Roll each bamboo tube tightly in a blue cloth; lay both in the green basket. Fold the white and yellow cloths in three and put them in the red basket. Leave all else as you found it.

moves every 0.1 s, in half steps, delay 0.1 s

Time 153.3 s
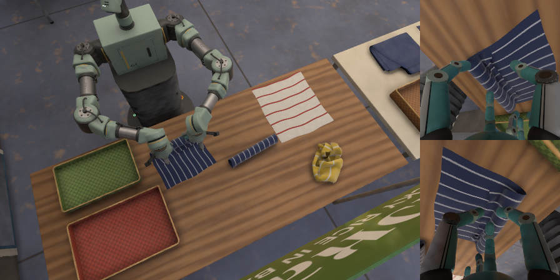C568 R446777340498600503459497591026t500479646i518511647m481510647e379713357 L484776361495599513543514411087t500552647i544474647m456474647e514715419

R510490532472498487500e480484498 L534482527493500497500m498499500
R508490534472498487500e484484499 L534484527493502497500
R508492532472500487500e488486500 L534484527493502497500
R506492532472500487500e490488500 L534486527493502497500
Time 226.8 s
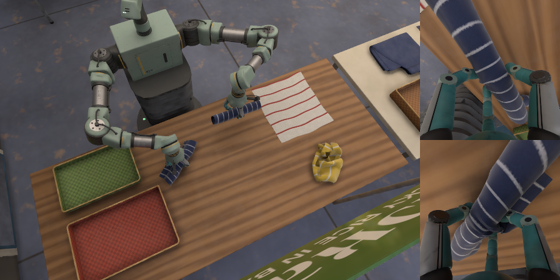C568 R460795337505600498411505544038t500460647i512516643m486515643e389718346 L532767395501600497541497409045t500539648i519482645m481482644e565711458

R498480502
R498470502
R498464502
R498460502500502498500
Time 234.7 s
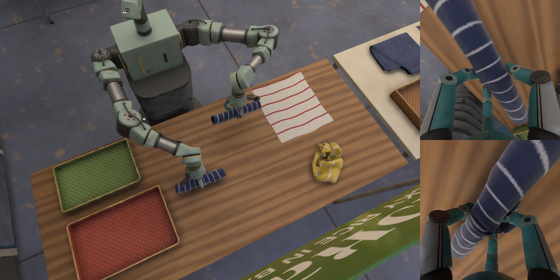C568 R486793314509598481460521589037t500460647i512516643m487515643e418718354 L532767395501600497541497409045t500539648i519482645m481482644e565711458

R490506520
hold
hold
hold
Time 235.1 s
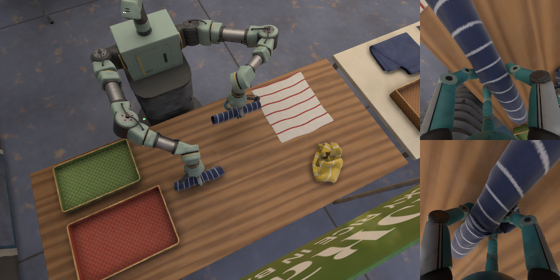C568 R485795317509598481460521589037t500460647i512516643m487515643e415717353 L532767395501600497541497409045t500539648i519482645m481482644e565711458

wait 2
R496496501
R496498501
R496500501
R498502502500500500500t500523493
hold
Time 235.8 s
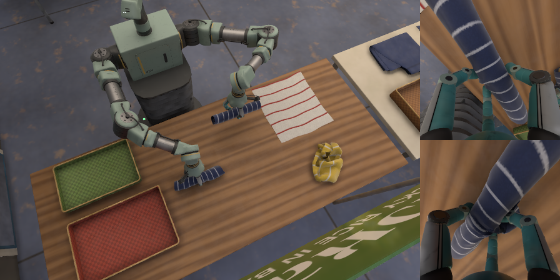C568 R484795317509598481460521589037t500460647i512516643m487515643e415718353 L532767395501600497541497409045t500539648i519482645m481482644e565711458

R497500504
hold
hold
hold
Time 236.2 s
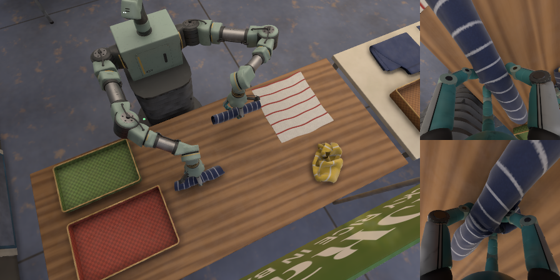C568 R484796317509598481460521589037t500460647i512516643m488515643e416718353 L532767395501600497541497409045t500539648i519482645m481482644e565711458

hold
Rm508490494
R498496502t500519495i498489497m503492497
Rt500502499i516499503m486501503
Rt500485500i535510504m467512505
Rt500479500i538513503m462514504
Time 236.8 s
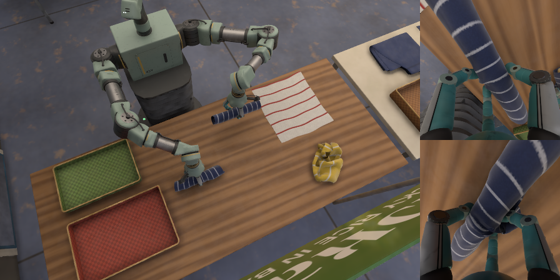C568 R484796317509598481460521589038t500460647i512517643m488516643e416718353 L532767395501600497541497409045t500539648i519482645m481482644e565711458

Rt500480500i531514500m468513500
Rt500491499i521511497m476511497
Ri514507497m483508496
Rm489506497
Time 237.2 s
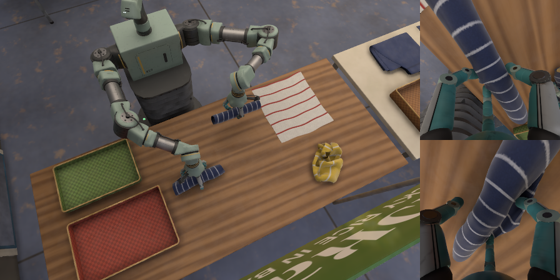C568 R484796317509598481461521589106t500439647i554530647m448529647e416718353 L532767395501600497541497409045t500539648i519482645m481482644e565711458

Ri505503499
Ri501501500m502500501
Ri498500500m508497502
R496498501i496499501m509496502
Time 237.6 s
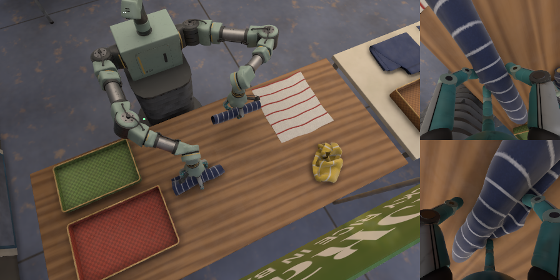C568 R485796317508598481460521589118t500439646i561534645m438535644e416718353 L532767395501600497541497409045t500539648i519482645m481482644e565711458

Ri495498501m509496502
Ri494497502m508496502
Ri493497502m507497502
Ri494497501
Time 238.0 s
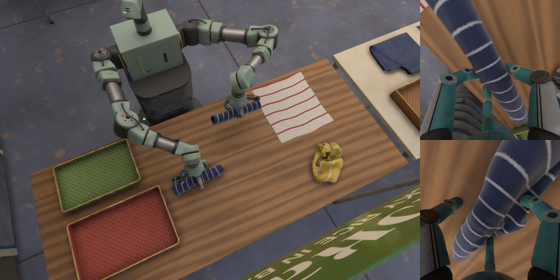C568 R484796317509598481460521590110t500439646i557532645m446531646e416718353 L532767395501600497541497409045t500539648i519482645m481482644e565711458

Ri494498501m505498501
Rm504499500
Ri497499501
hold
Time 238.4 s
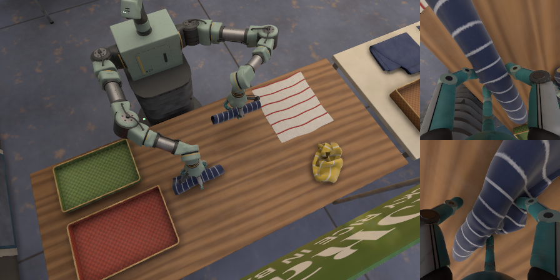C568 R484796317509598482460520590104t500439646i552530647m448529647e416718353 L532767395501600497541497409045t500539648i519482645m481482644e565711458

Rm501500500
hold
Ri499500500m500501500
Rm499501500
hold
Ri500499500m498502500
Ri500499500
Ri501500500m497502500
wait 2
R497490504500498500500m497502500
R497476504i501501500m497502500
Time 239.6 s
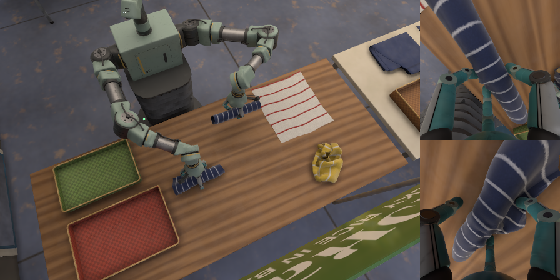C568 R484796317509598481460521590103t500439646i551530647m449530647e416718353 L532767395501600497541497409045t500539648i519482645m481482644e565711458

R497454506m497502500
R495434507496500499500m499500500
R492424511491500496500m501499500
R489422514485500493500
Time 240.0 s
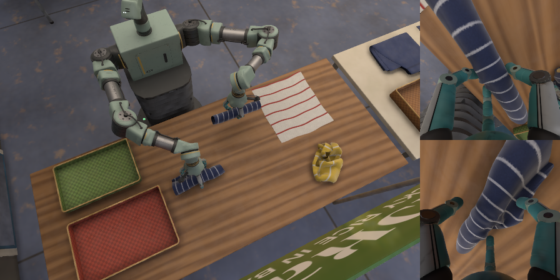C568 R484791318508598481460520589106t500439646i552530647m446531647e415715353 L532767395501600497541497409045t500539648i519482645m481482644e565711458

R486424520481500490500e465432500
R483424523480500490500e463428503
R481424527480500490500e464426507
R478428528480500490500
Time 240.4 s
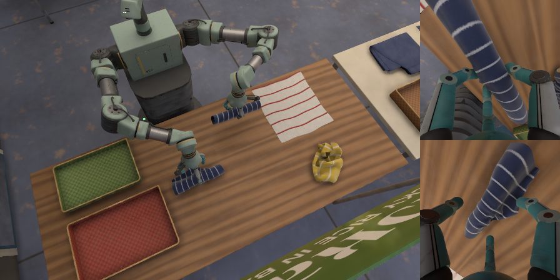C568 R483778320513595471461532586105t500439646i552530647m447531647e409704353 L532767395501600497541497409045t500539648i519482645m481482644e565711458

R481440527483500493500
R484454521487500493500
R489472514
hold
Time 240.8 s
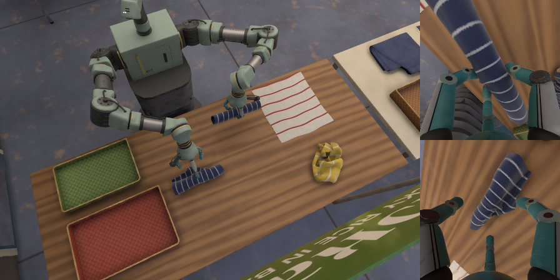C568 R480769324517591462462541583105t500439646i552530647m447531647e403694354 L532767395501600497541497409045t500539648i519482645m481482644e565711458

hold
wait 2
R505504497502500500500t500505500i496498500m504498500
R512512492506500503500
R523522486511500506500i496497500m504498500
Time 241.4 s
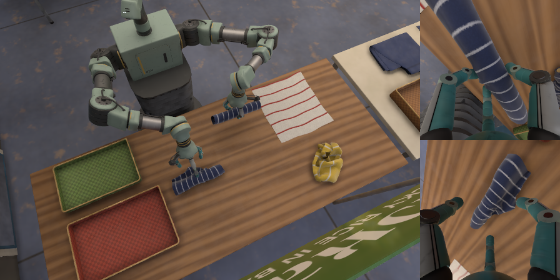C568 R480768324517591462463542583104t500440646i552530647m448530647e403693355 L532767395501600497541497409045t500539648i519482645m481482644e565711458

R528530481517500507500t500502500i496498500m504498500
R530538479520500510500t500502500i497498500m503498500
R528544481520500510500
R523550486521500508500t500499500i498499500m502499500
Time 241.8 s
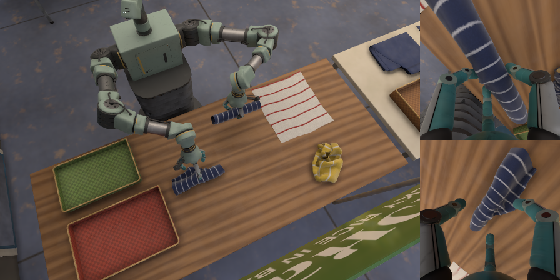C568 R484771322514593468462536585094t500444646i547527647m452528647e409699354 L532767395501600497541497409045t500539648i519482645m481482644e565711458

R516552491519500508500t500505500i491494499m509494499
R509554494515500505500t500501500i498499500m502499500
R505556495509500504500t500501500i502501500m498501500
R503554496507500503500
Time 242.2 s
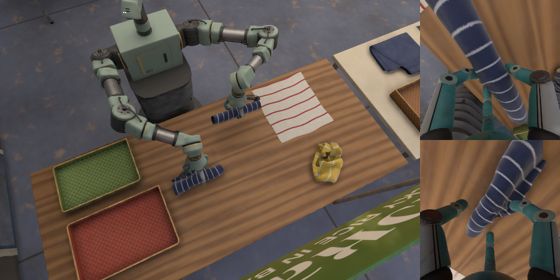C568 R488781319509597480460522589082t500448646i541524646m458524646e417709355 L532767395501600497541497409045t500539648i519482645m481482644e565711458

R500550498
R498540498504500503500
R498532502e521526506
R498518502502500500500
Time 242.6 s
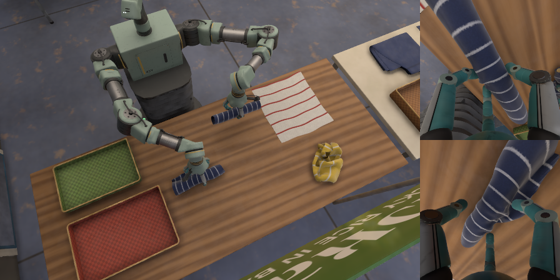C568 R488789319507598483460518590090t500447646i545526646m454526647e420716355 L532767395501600497541497409045t500539648i519482645m481482644e565711458

hold
hold
R496498501
hold
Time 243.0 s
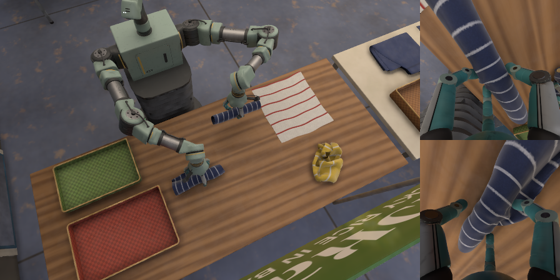C568 R489792319507598484460517590090t500447646i545526646m454527647e421717356 L532767395501600497541497409045t500539648i519482645m481482644e565711458

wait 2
R494498509t500505500i496498500m504498500
R491498517
R487498524t500505500i496497500m504497500
R482496531t500505500i496498500m504497500
R481496537t500503500i496498500m504498500
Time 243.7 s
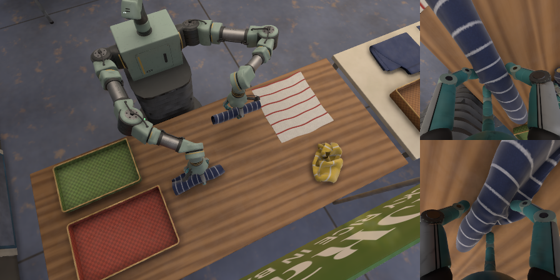C568 R488792320507598484460517590081t500451646i542524646m457525647e420716355 L532767395501600497541497409045t500539648i519482645m481482644e565711458

R480496541t500509499i489494498m511494498
R477498545t500503500i496498500m504498500
R477498545t500501500i502501500m499501500
R477498545t500498501
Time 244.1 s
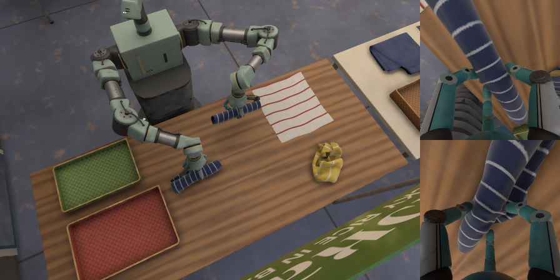C568 R485792326507598484460518590066t500457646i534520646m465520646e415713354 L532767395501600497541497409045t500539648i519482645m481482644e565711458

R477498545
R477498545
R477498545t500501500e488478500
R478498543e490480500
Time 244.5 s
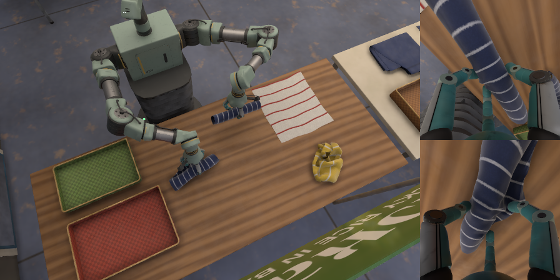C568 R482792333507598484460518590074t500454647i539522646m462522646e412710353 L532767395501600497541497409045t500539648i519482645m481482644e565711458

R477498545
R479498545
R477498545t500502499
R480498543
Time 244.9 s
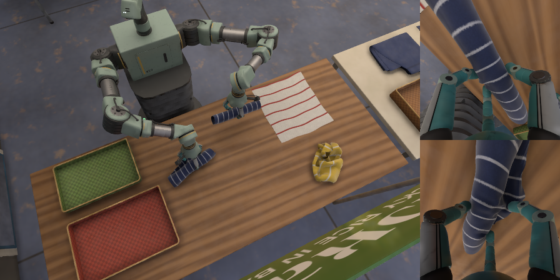C568 R479792339507598484460518590075t500454647i539523646m462523646e410706353 L532767395501600497541497409045t500539648i519482645m481482644e565711458

R478498543t500503499
R478498543
R477498545t500502500
R477498545
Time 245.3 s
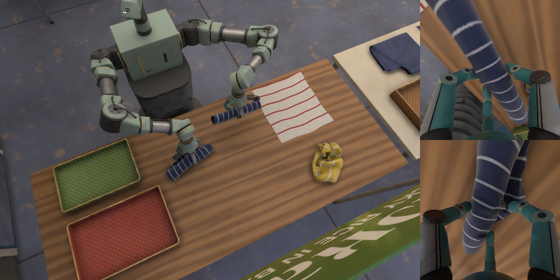C568 R476792346507598484460518590074t500455646i539523646m462523646e408703353 L532767395501600497541497409045t500539648i519482645m481482644e565711458

R479498545
R480498543
R480498543
R480498541
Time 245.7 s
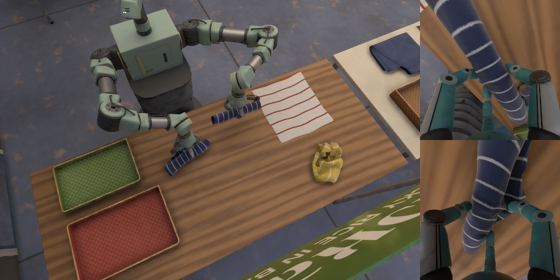C568 R473792352507598484460518590074t500455646i539523646m462523646e407701353 L532767395501600497541497409045t500539648i519482645m481482644e565711458

R481498537t500502501
R484498530
R487498524
Rt500502500
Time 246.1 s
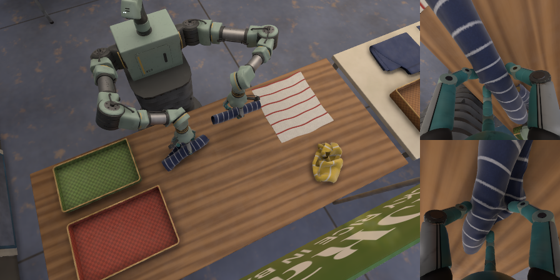C568 R471792358507598484460518590074t500455647i539523646m462523646e407699354 L532767395501600497541497409045t500539648i519482645m481482644e565711458

R494498509
hold
Rt500502499
hold
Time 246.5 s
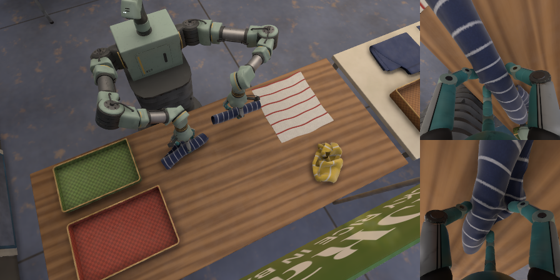C568 R470792360507598484460518590074t500455647i539523646m462523646e407698354 L532767395501600497541497409045t500539648i519482645m481482644e565711458

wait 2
Rt500501500
hold
Rm499499501
Rt500501500
R498498502
hold
Rt500501500
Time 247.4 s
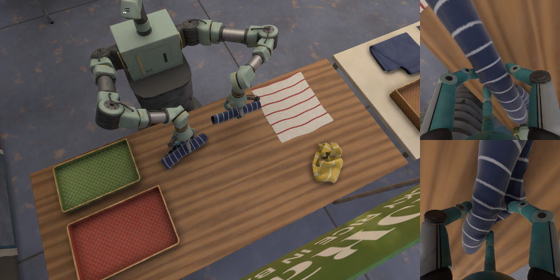C568 R470792360507598484460517590074t500455647i539523646m460522647e407698354 L532767395501600497541497409045t500539648i519482645m481482644e565711458

Rm501500499
hold
Rt500500499m500501500
R498490500t500492499i507504500m493504500
R500476498498500498500t500490499
R501460496494500497500t500493500e496470509
R501446496493500495500t500498501
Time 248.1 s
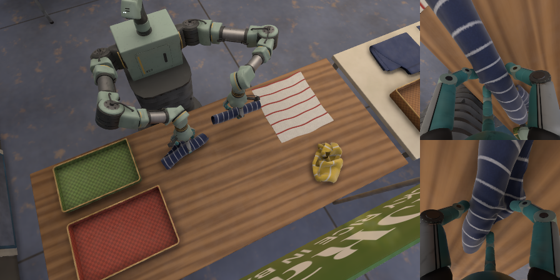C568 R470792360507598484460517590085t500449646i543525646m457525647e407698354 L532767395501600497541497409045t500539648i519482645m481482644e565711458

R498442498487496493500
R496442499482490488500
R494444501474484485500
R490448500471482482500
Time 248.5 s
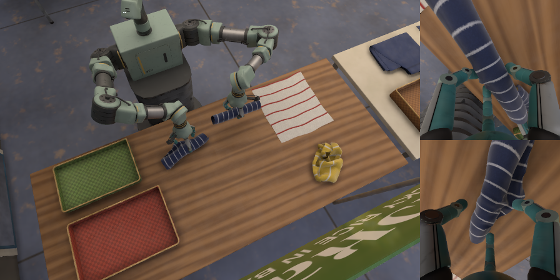C568 R471784359510597480459522589089t500447647i545526646m455526646e405691356 L532767395501600497541497409045t500539648i519482645m481482644e565711458

R487454502469482482500
R487458504471482482500
R487466506471482482500
R486474508474482485500
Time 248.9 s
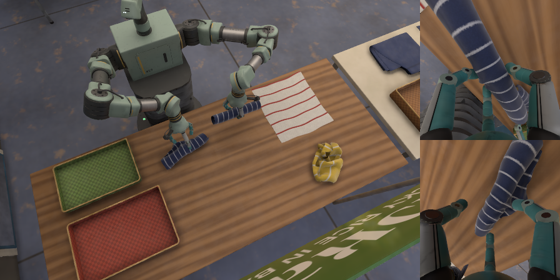C568 R469776359522591465454541578089t500447647i546526646m455526646e401685358 L532767395501600497541497409045t500539648i519482645m481482644e565711458

R484482507478484488500
R487488506482488488500
R489492504487492491500
R493496503
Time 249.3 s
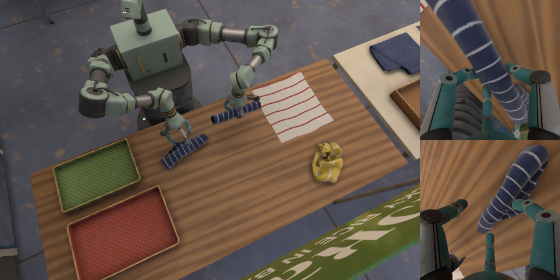C568 R468773359532584456451554568089t500447647i546526646m455526646e397683358 L532767395501600497541497409045t500539648i519482645m481482644e565711458

hold
hold
hold
Rt500501500i500500501
Rt500515504i495498504m502498503
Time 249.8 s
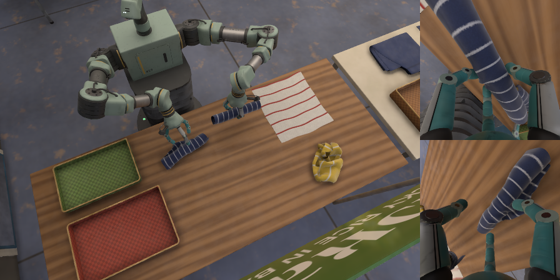C568 R468772359535582454451558565089t500447647i546526646m455526646e397684357 L532767395501600497541497409045t500539648i519482645m481482644e565711458

Rt500538505i487495507m515491508
Rt500559497i475490508m522487509
Rt500568482i471487505m527484505
Rt500549479
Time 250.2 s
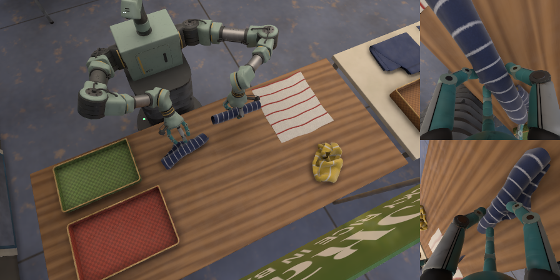C568 R468772359535582454451557565037t500495650i531521655m468518655e397684357 L532767395501600497541497409045t500539648i519482645m481482644e565711458

hold
Rt500508494i495498500m504497500
Rt500504497i497499500m503498500
hold
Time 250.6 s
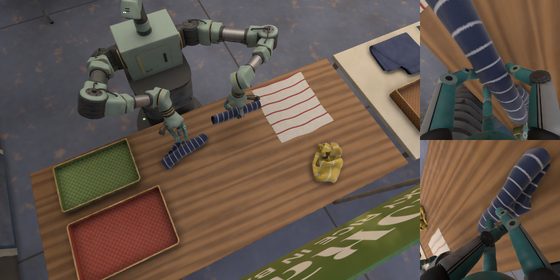C568 R468772359535582454451557565031t500531632i514513656m483509656e397684357 L532767395501600497541497409045t500539648i519482645m481482644e565711458

Rt500494505
Rt500494505
Rt500494505
Rt500496503
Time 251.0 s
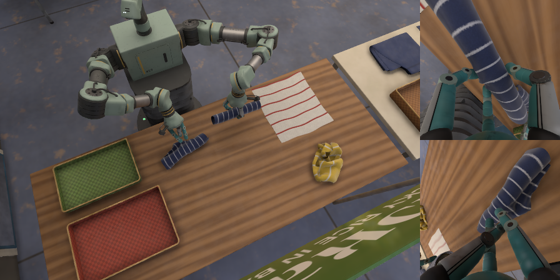C568 R468772359535582454451557565025t500528635i512512656m485508655e397684357 L532767395501600497541497409045t500539648i519482645m481482644e565711458

Rt500496503
Rt500496503
Rt500496503
Rt500496503
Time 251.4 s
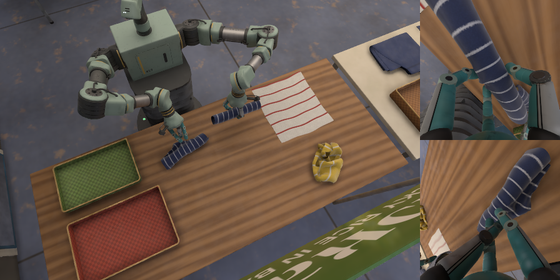C568 R468772359535582454451557565022t500523639i512512655m485508655e397684357 L532767395501600497541497409045t500539648i519482645m481482644e565711458

Rt500496503
Rt500496503
hold
Rt500496502
Rt500496502
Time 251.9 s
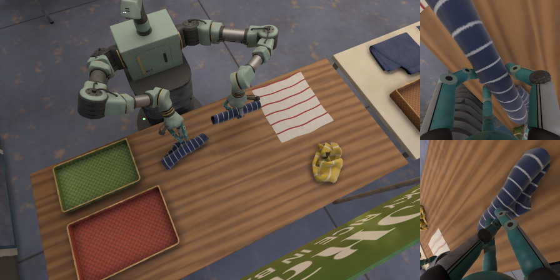C568 R468772359535582454451557565019t500518642i512512655m485508655e397684357 L532767395501600497541497409045t500539648i519482645m481482644e565711458

Rt500494503
Rt500493503
Rt500493503
R494498501496500497500t500493503
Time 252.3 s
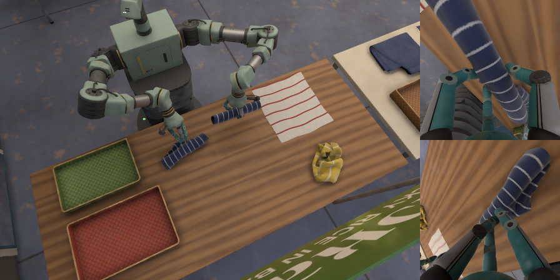C568 R468772359535582454451557565015t500513645i513512656m485508655e397684357 L532767395501600497541497409045t500539648i519482645m481482644e565711458

R492498500491500494500t500493503
R488500498486500489500t500493503
R487502495480500486500t500493503
R485504495477498483500t500493503
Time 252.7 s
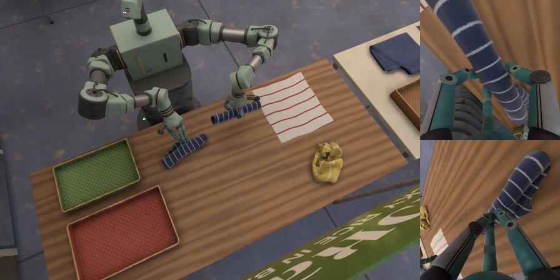C568 R467772359538578451453562563009t500503649i512512656m485508655e397685357 L532767395501600497541497409045t500539648i519482645m481482644e565711458

R485508495475498481500t500493502
R487510495474498479500t500492502
R489512496474498479500t500492502
R493514497472498478500t500492502e517572475
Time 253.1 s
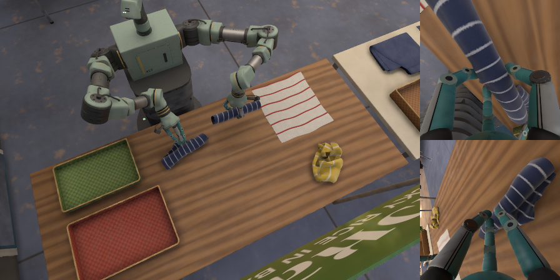C568 R465773358544569442458572554010t500495651i512512656m485508655e398689355 L532767395501600497541497409045t500539648i519482645m481482644e565711458

R494516497472498478500t500494500e510594469
R496524497474498479500e502620468
R498534498475500481500t500497499e496634467
R498538498481500484500t500497499e490630476
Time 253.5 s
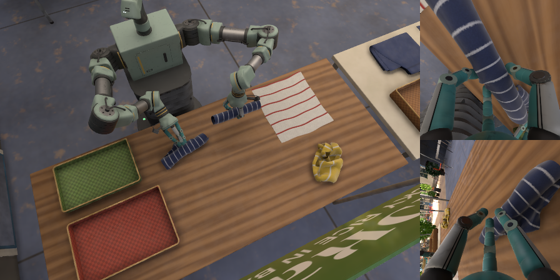C568 R465776356553553433467585541016t500487652i512512656m485508655e400702351 L532767395501600497541497409045t500539648i519482645m481482644e565711458

R498536500484500487500t500497498e489614484
R498526502490500490500t500497498
R498514502493500495500t500497498
Rt500495499
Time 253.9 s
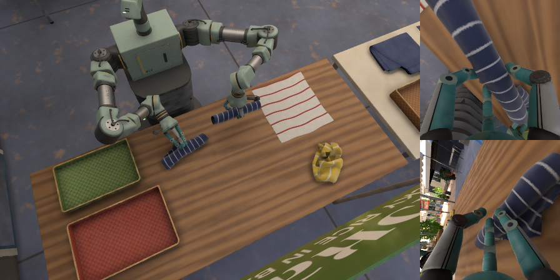C568 R465782356556543429473590534018t500483650i512512656m485508655e399720347 L532767395501600497541497409045t500539648i519482645m481482644e565711458

Rt500493500
Rt500491500
Rt500490501
Rt500490501
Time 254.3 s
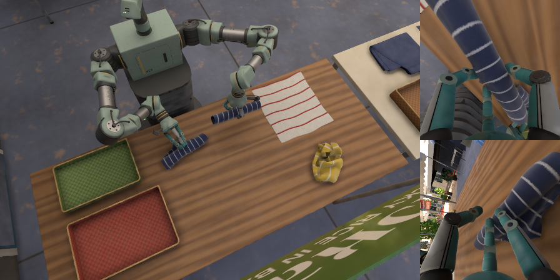C568 R465782356556542429474591533024t500474649i512512656m485508655e399723347 L532767395501600497541497409045t500539648i519482645m481482644e565711458

R498500502t500489501
R498502502t500490500
R497504504t500490499
R497504504t500491499
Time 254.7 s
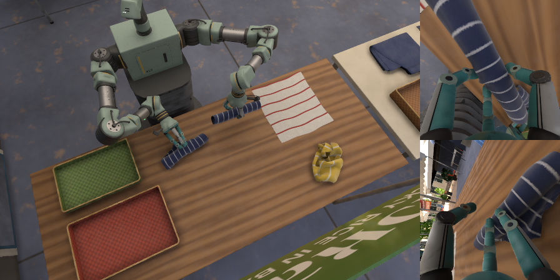C568 R465783356556542429474591533033t500461650i512512656m485508655e399723347 L532767395501600497541497409045t500539648i519482645m481482644e565711458

R497504504t500493498
R498504502t500493498
R498504502t500493498
R498504502t500493498
